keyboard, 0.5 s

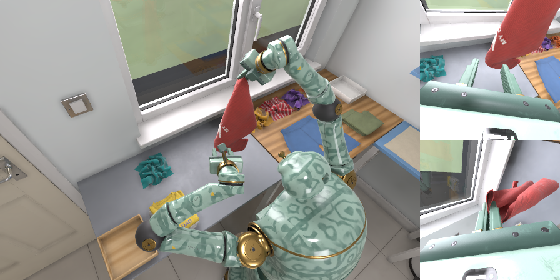R 143 514 694, -40 79 47, 77 56 -29, 3. L 80 705 492, -6 47 88, 100 0 7, 46. Base. Camera 1049, 4 79 61, 100 -5 0

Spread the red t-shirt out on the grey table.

R> a3 f6 w6 k8 e15 j7 x2
